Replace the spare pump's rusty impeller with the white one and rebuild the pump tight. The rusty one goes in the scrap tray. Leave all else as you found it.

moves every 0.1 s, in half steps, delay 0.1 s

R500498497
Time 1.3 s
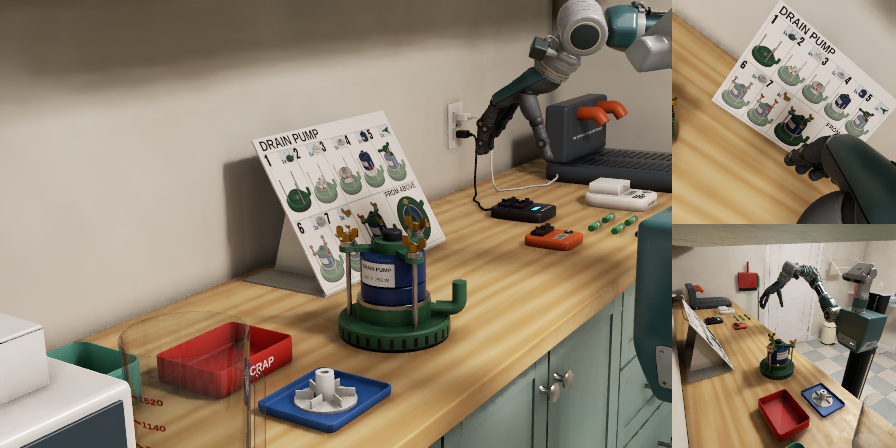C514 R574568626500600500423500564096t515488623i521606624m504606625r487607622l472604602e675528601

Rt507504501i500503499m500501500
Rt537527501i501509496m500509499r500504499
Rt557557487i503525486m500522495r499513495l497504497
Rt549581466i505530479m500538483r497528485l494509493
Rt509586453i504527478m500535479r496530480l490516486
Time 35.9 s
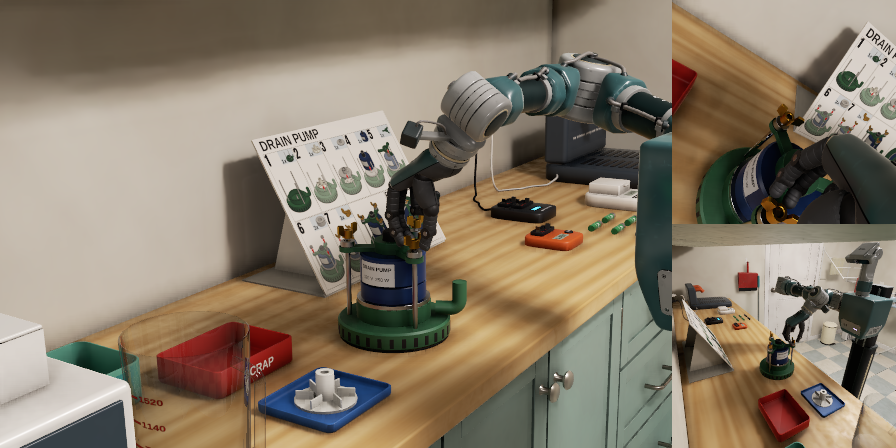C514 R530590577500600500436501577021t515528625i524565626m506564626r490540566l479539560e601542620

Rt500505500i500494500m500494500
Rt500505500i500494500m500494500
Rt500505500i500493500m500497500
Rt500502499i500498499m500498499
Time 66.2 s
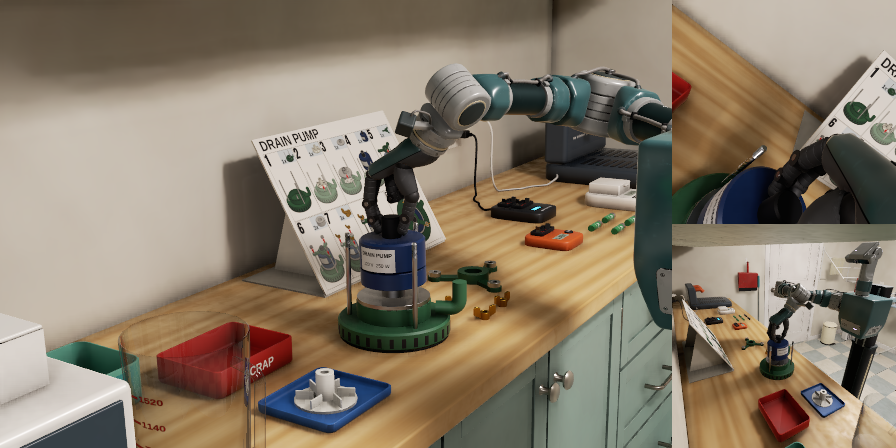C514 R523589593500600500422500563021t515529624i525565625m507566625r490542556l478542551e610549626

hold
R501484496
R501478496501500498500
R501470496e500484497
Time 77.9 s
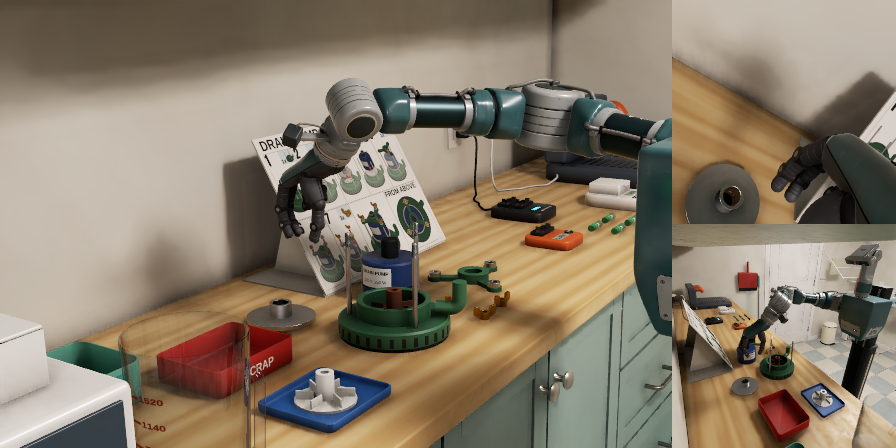C514 R491592604499600501432499574034t515522624i524572626m506571626r490540562l479539556e586552612

R605466458500486497500l500500502e574478542
R606480456498488499500r500501502
R602490458498488499500l500500502
R584500466500490497500
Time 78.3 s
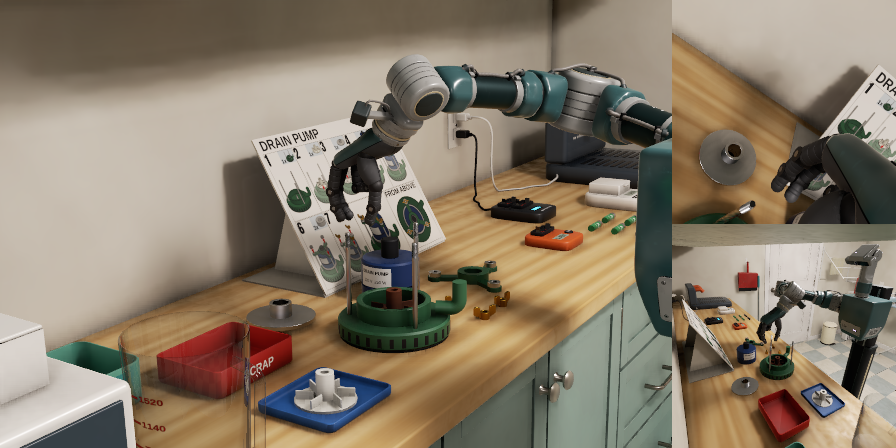C514 R512585596499600500426499567034t515522624i524572626m506571626r490540565l478539558e601548621

R559506474500492497500
R530506483l501500501
R511504493
hold
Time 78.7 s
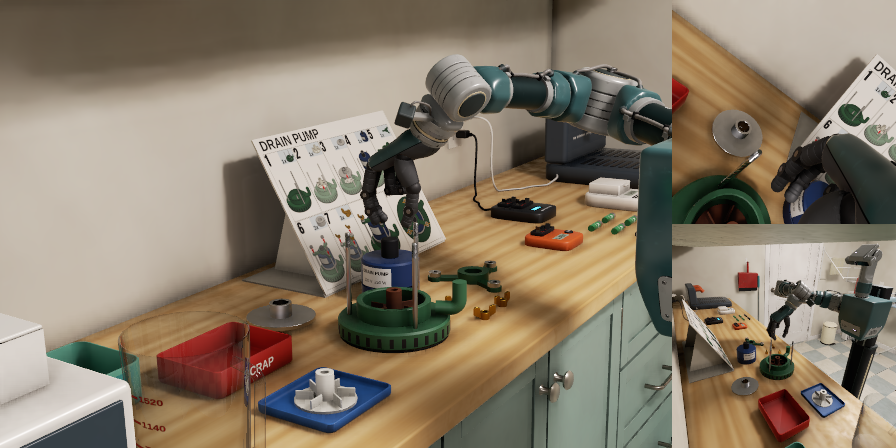C514 R523586592500600500423500563034t515522624i524572626m506571626r490540566l479539559e609549625

R500500497
R500504497
R500524497
R500550497
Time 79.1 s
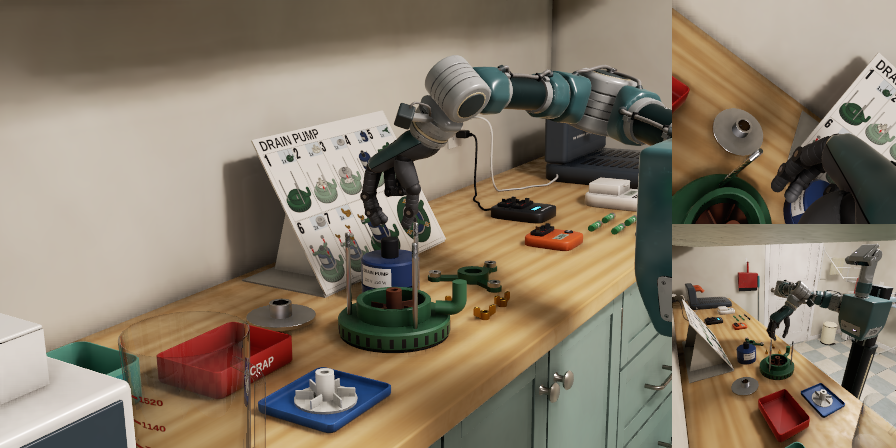C514 R523587592500600500423500564034t515522624i524572626m506571626r490540566l479539560e609549625

R500576497e505532507
R500590497
R500594497
R500588497t500502500i500496500m500497500
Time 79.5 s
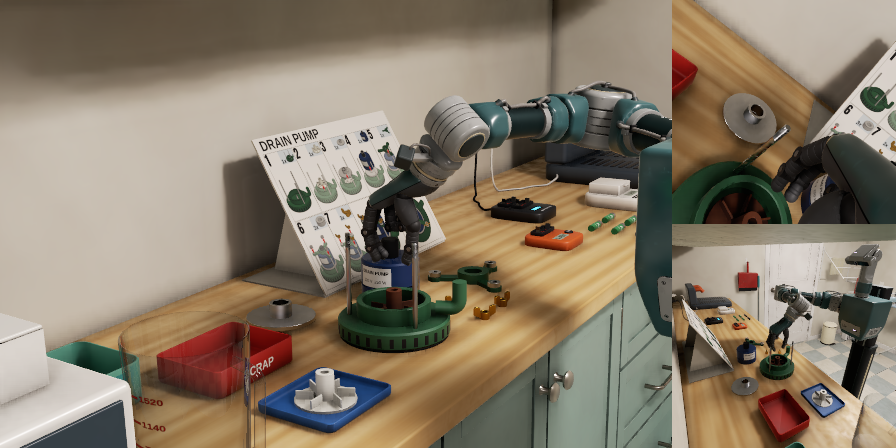C514 R523602592500600500423500563034t515522624i524572626m506571626r490540566l479539560e609555626

R500566497t500504500i500494500m500495500
R500540497t500504500i500494500m500494500
R501518496t500504500i500494500m500494500
Rt500504500i500494500m500494500
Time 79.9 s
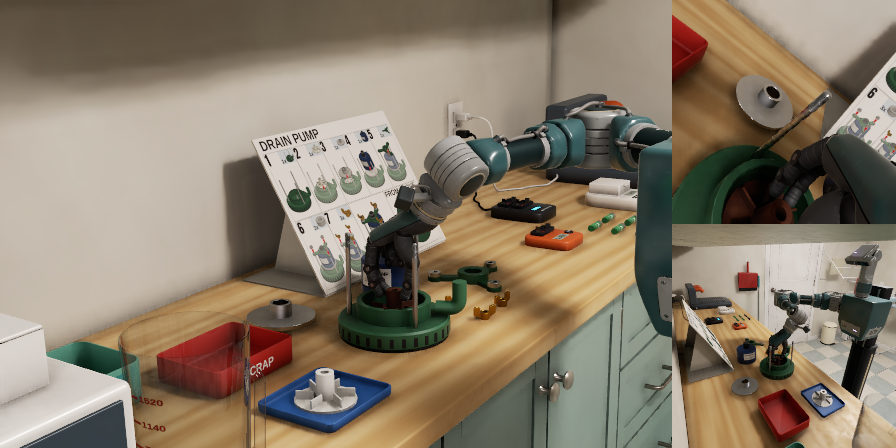C514 R523615592500600500423500563024t515526624i524566626m506566626r490540566l479539560e609563626

Rt500504500i500494500m500494500
Rt500504500i499494499m500499499
Rt500502499i499497499m500497498
Rt500509497i499495498m500494497r500500498l500500498
Rt501512497i499494498m500492497r500500497
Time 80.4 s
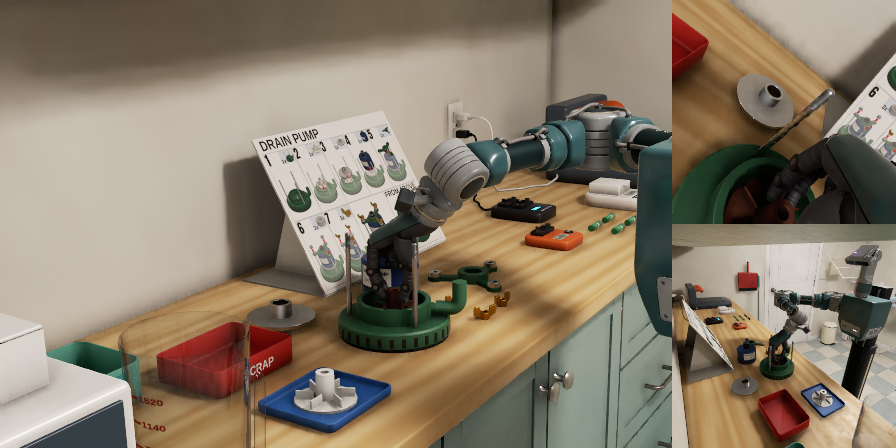C514 R523615592500600500423500563018t515529624i524561626m506563626r490540566l479539560e609563626

Rt501511497r500500497l501500497
R501496498r500500497
R501484498r500500497l501501498
R500466497r500500497l500500498
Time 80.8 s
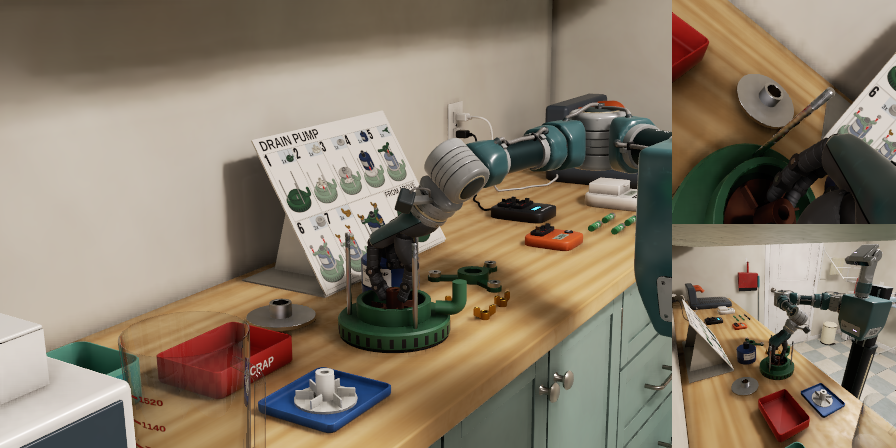C514 R523615592500600500423500563016t516530624i524560626m507563625r490540562l479539556e609563626

R500442497e503464500
R501424496t500510497r500500497l500500498
R501404496t500512497i498494498l500501498
R500394497t500514496i498493498m499492497r500501498l500501498
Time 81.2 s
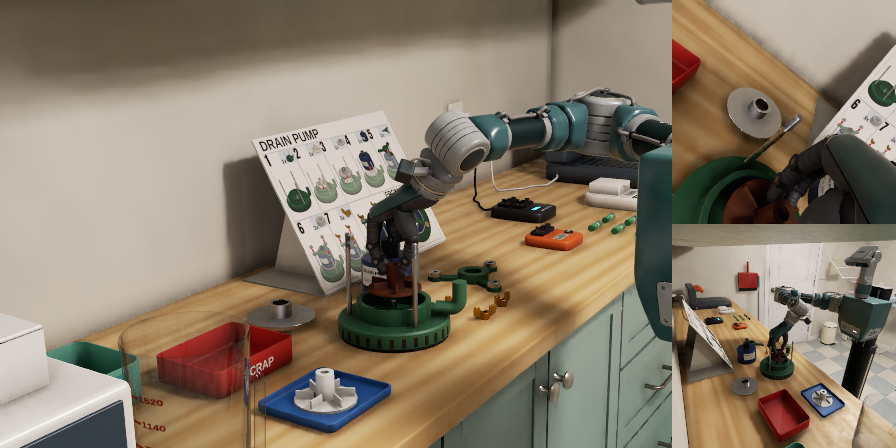C514 R523602592500600500423500563016t516530624i524560625m507562625r490540559l479540554e610557626

R500392497t501516495m499491496r500501498l500501498
R495400493500498500500i499493497e497448492
R476424482500496500500m500491497r499501499l500501499
R448452469500494500500
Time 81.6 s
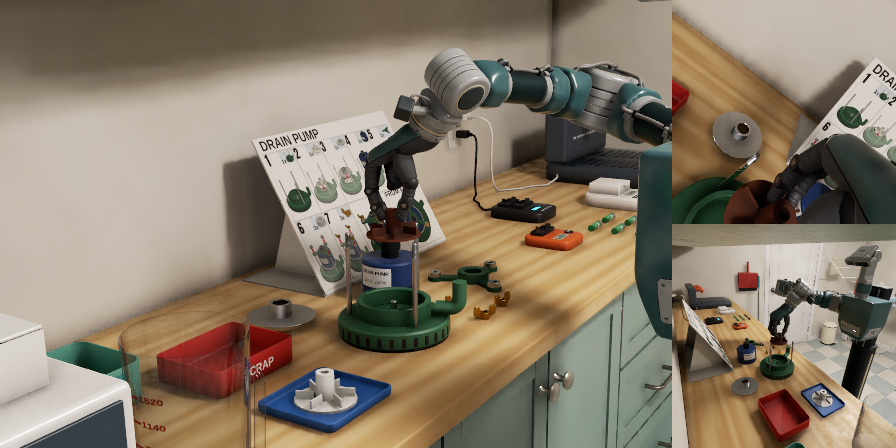C514 R522581592500600500422500563015t515530624i524559625m506562625r490541557l478541552e609547625

R421480457501492498500
R407492449500492500500r500502499
R403500444502492501500
R403504444502490501500e420498442
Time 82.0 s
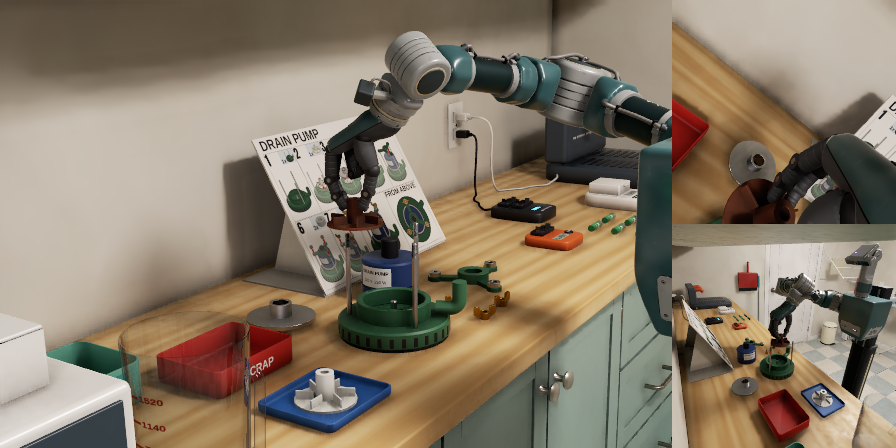C514 R506577583501600499419501559015t515530624i524559625m506562626r490542556l478542551e596543617

R403506444502490501500e423500437
R401510444500492503500e425504431
R401516444500492503500e427510425
R402520445499492502500
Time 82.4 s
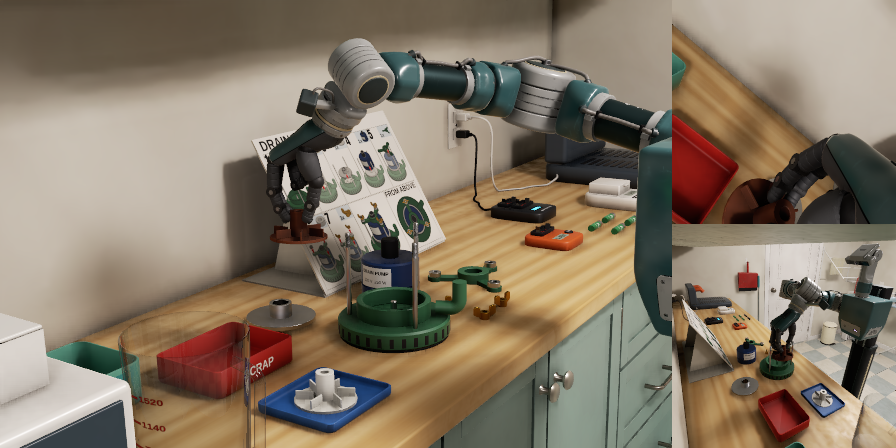C514 R485579572501600500415501553015t515530624i524559625m506562626r490543556l478542551e579543604

R405528448499490502500
R411538450500490503500
R427556459502492504500
R449574470502492501500
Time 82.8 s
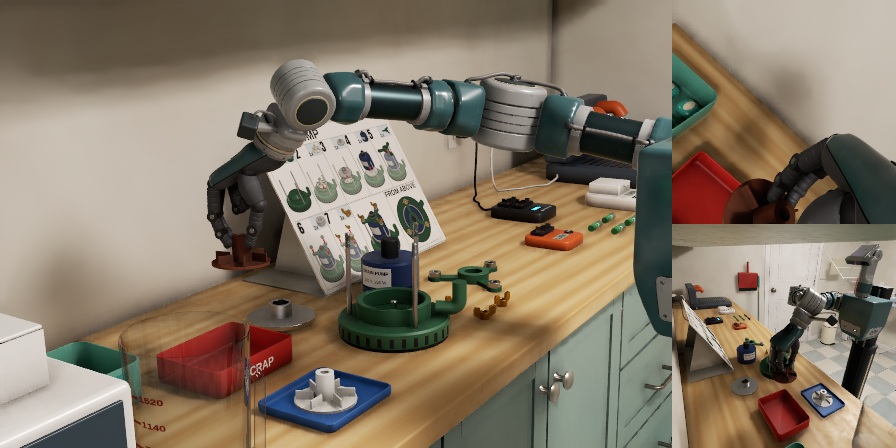C514 R466586562501600499412501547015t515530624i524559625m506562626r490543556l478542551e565547587

R472592487502492501500e483548477
R491596498500492503500
R502578501
R504550501499496502500t500513496i499495499m499492496
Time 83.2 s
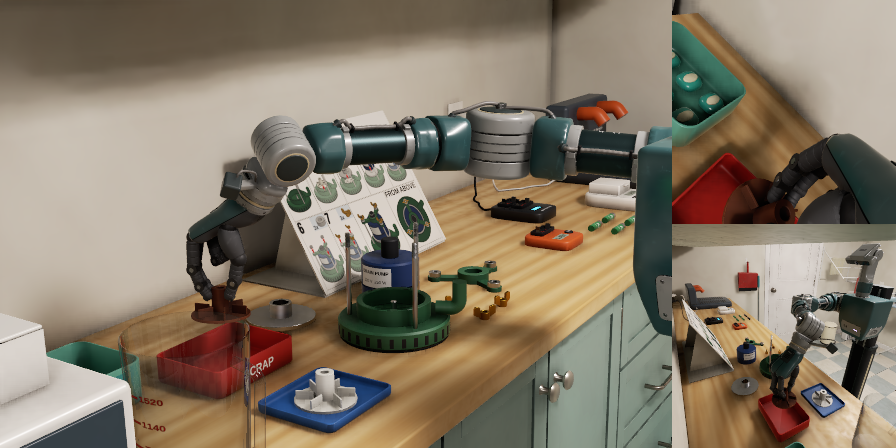C514 R461604559501600500409501542015t515530624i524559625m506562626r490543556l478542551e561556580

R504522498t500511497i499496499m499493497
Rt500510497i499496499
Rm500493497
hold
hold
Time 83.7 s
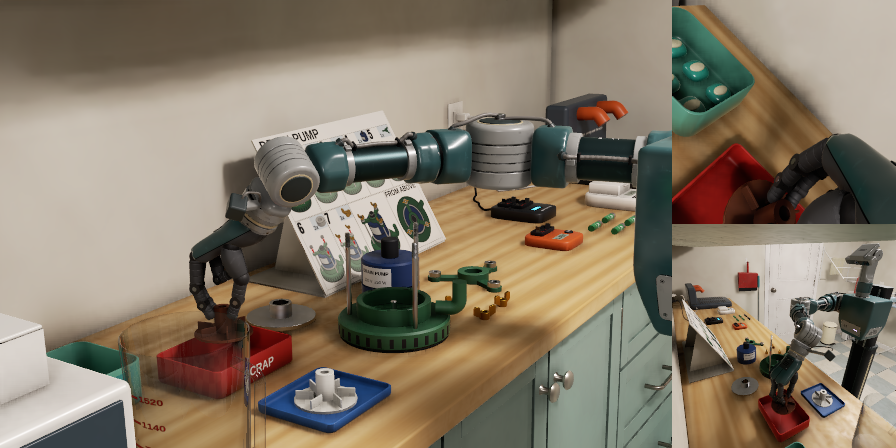C514 R461608559500600500409500541016t515530624i524560625m506562626r490543556l478542551e561560582

hold
R502498501
R503498503
hold
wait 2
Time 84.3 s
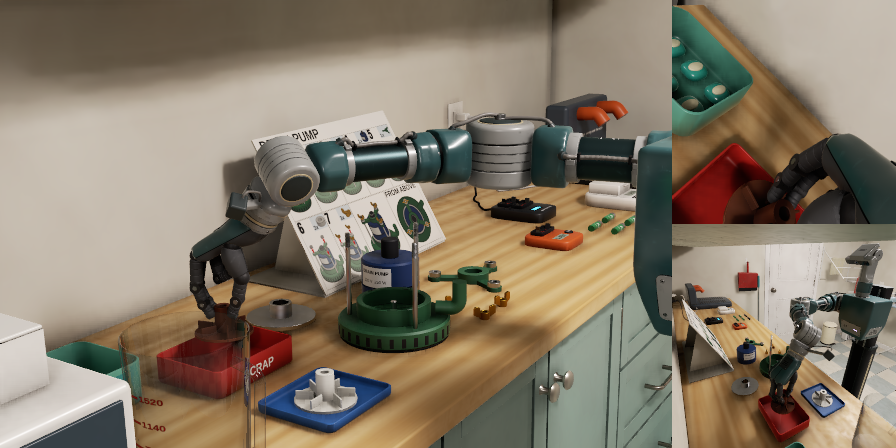C514 R461608560500600500409500541016t515530624i524560625m506562625r490543556l478542551e562560582

R504520495502500501500
R502540494502502501500
R502556494
R503554497t499511497
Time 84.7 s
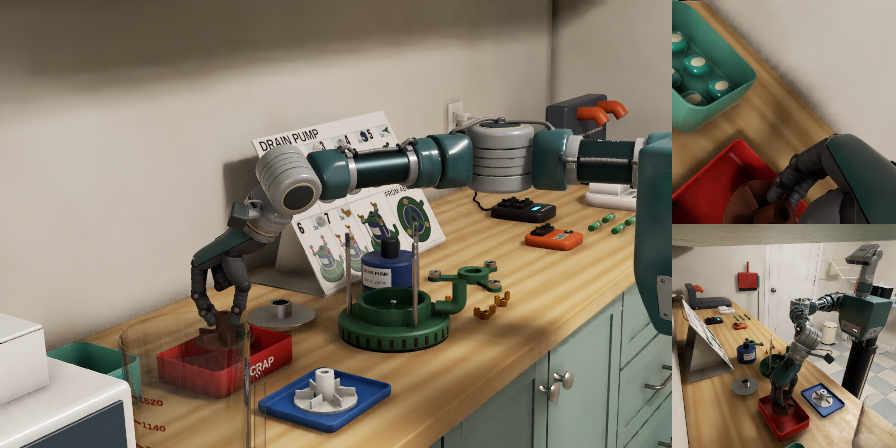C514 R462612559500600500409500542016t515530624i524560625m506562625r490543556l478542551e562562582

R503544500
R503526500e500512497
R501510498e498500496
hold
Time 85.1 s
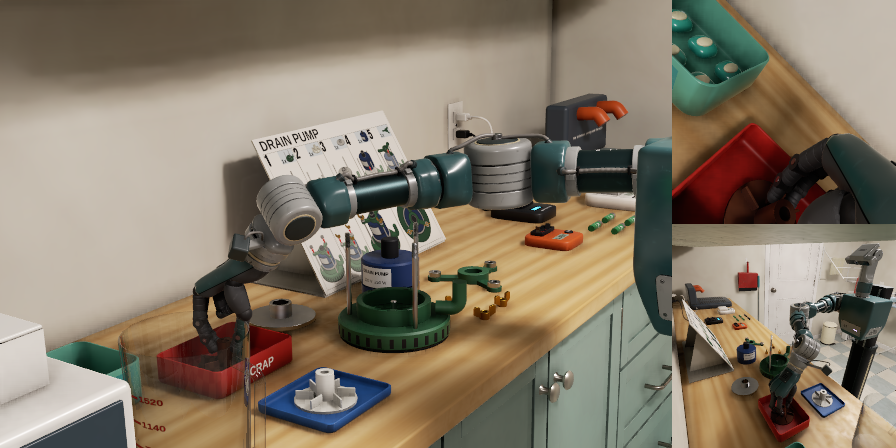C514 R462621559500600500409500542016t515530624i524560625m506562626r490543556l478542551e562567582

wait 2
Rt500508498i500497499m500495498
Rt500503500i500499500m500498500
R503496500t500499500i500501500m500501500
R503492500t500499500i500502500m500501500
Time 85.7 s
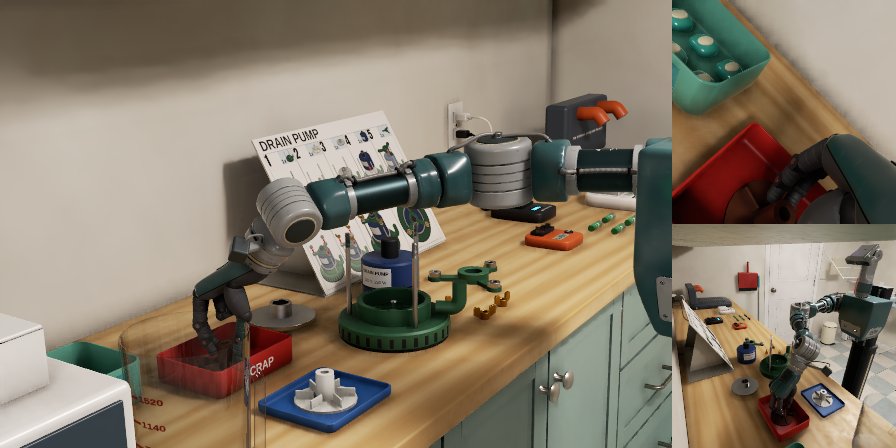C514 R461622559500600500409500542017t515529624i524560625m506563626r490543556l478542551e561567582

R503478500t500498500i500502500m500502500
R507462495t500498500i500503500m500502500
R525458480500502500500t500495500i500507500m500506500r500499501l500499501
R548468459501504498500t500495500i500509500m500507499r500499502l500500503
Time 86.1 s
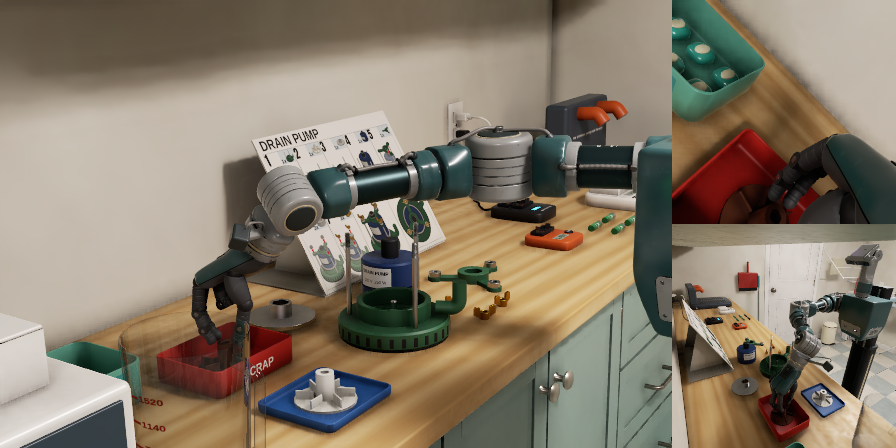C514 R462616559500600500409500542022t514527624i524563625m506565626r490543556l478542551e562565582

R569482444501506498500r500498506l500499503
R581494435500508500500r500499504l501497504e512484523
R585500431500508500500r500497504l501498505
R587500429501508498500r500498503l500500503
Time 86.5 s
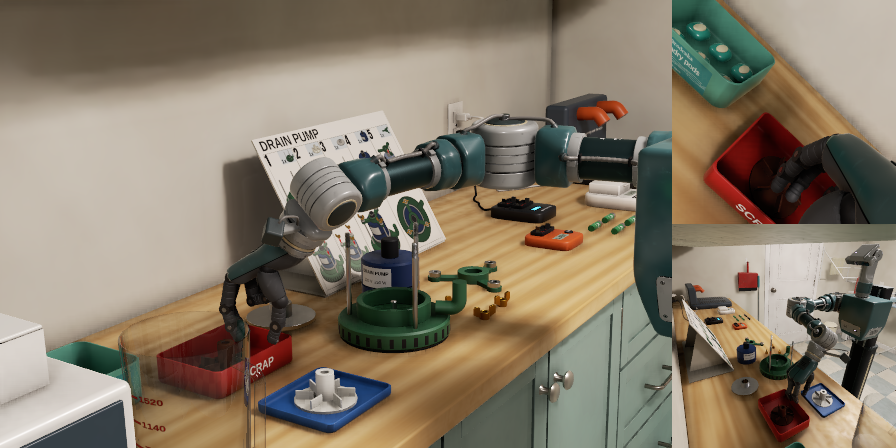C514 R476613547499600500411499546034t514522624i524571625m506572625r490541561l478539556e564561587

R587502429500508497500t501500500r500499503l500501503
R580502434500508497500m501500500e498494496
R564506447500506497500r500501502
R545508462501504498500l501499501
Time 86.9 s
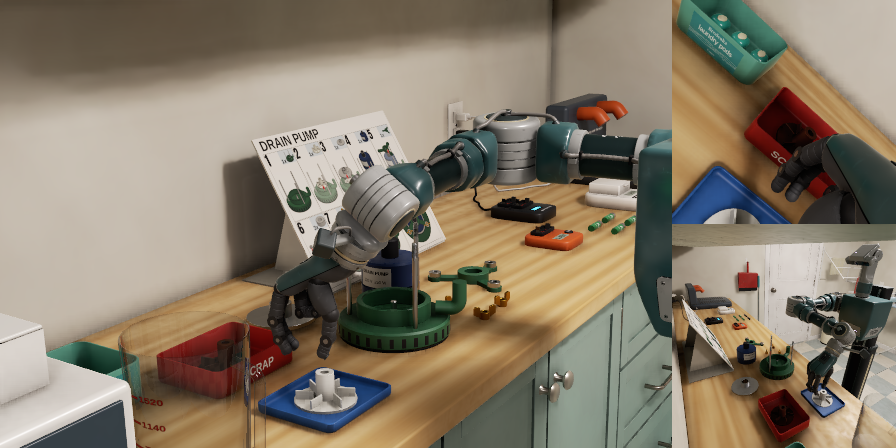C514 R493613534499600501414499551034t515522624i524571625m506572625r490539564l478540559e565560588

R523508480
R509502492r500500501
hold
hold
R500518500497502500500e500526503
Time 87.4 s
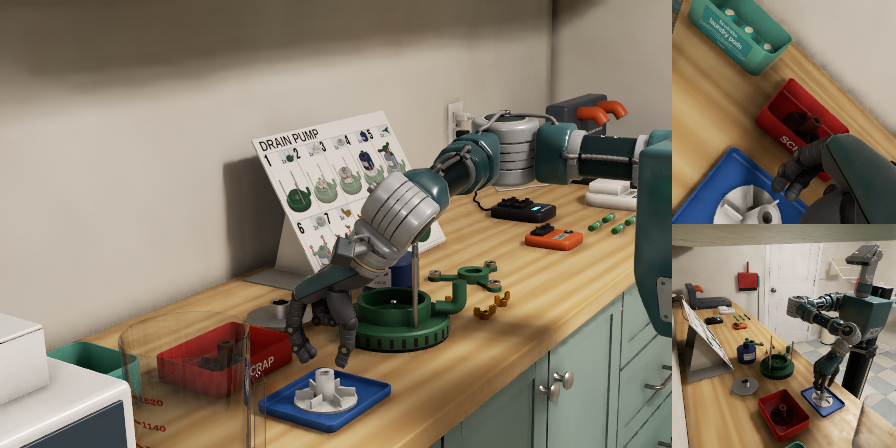C514 R497614531500600501415499552034t515522624i524571625m507572625r490540566l479539560e564560587

R500534500t500502500i500497500m500498500
R502540501t500504500i500495500m500496500e502550501
R503526500t500504500i500495500m500496500e503536503
R501516498t500504500i500495500m500496500e503520503
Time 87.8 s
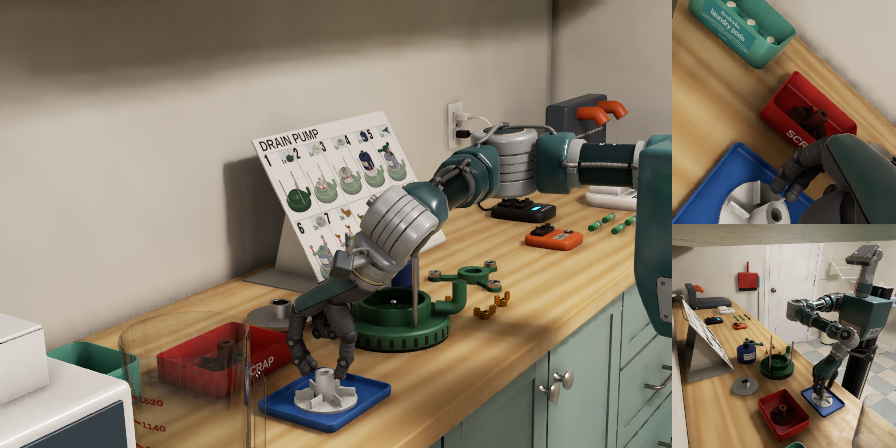C514 R497620531500600500415500553030t515524624i524569625m507570625r490540566l479539560e564566588

R501504498t500503500i500495500m500496500e500502500
Rt500503500i500495500m500496500
Rt500504500i500495500m500496500
Rt500501500m500496500
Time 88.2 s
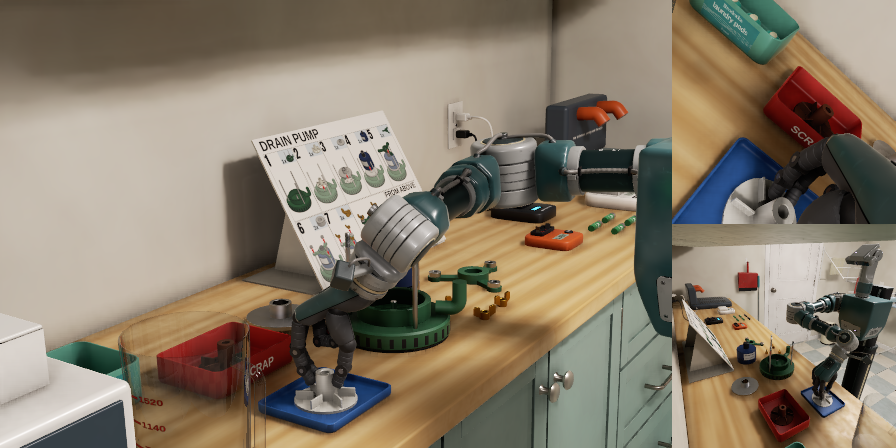C514 R497622531500600500415500553021t515528624i524563626m507565625r490540566l479539560e564568588

Rt500499500i499500500m500495500
Rt500505499i499497499m500499499
Rt501513497i499494498m499498498r500501498l500500498
R501498498t501512497r500500497l501500497
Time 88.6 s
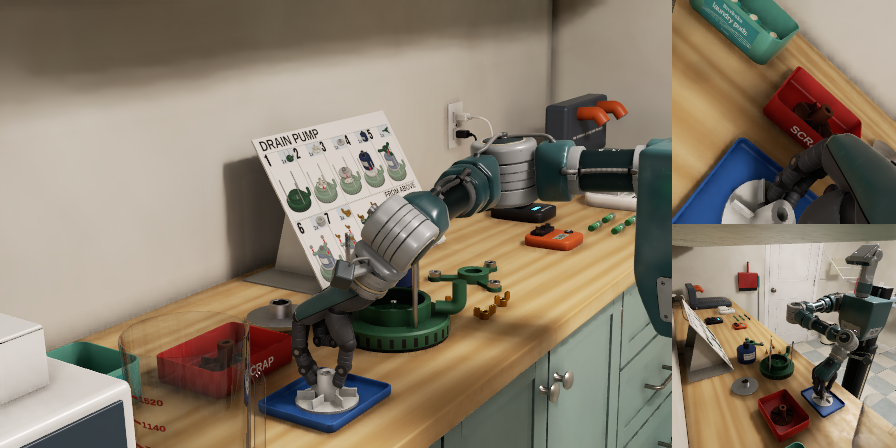C514 R497621531500600500415500553019t515527625i524561626m507561625r490540566l479539560e565568588

R501484498t501511497i499494498m500496498r500500497
R501464498t501511497i498493498m500495498r500500497l501500497
R503440500t501511497r500500497
R505420504500502500500t501512497r500500497l500500497
